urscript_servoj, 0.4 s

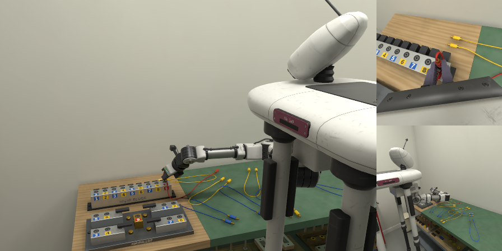R joints 21 79 -92 105 38 -67 62, 791 342 103, 63 36 -69, 51 -86 2, 13. Torso joints 667. Base. Camera -588 589 774, 93 -24 -29, -26 -97 -2
servoj([0.3637, 1.3714, -1.6006, 1.8401, 0.6678, -1.1634, 1.0826])
rq_move(226)
set_torso([0.667])
set_base([0.000, 0.000, 0.0000])

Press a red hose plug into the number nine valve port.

servoj([0.3639, 1.3533, -1.6145, 1.8281, 0.6517, -1.1507, 1.0804])
rq_move(255)
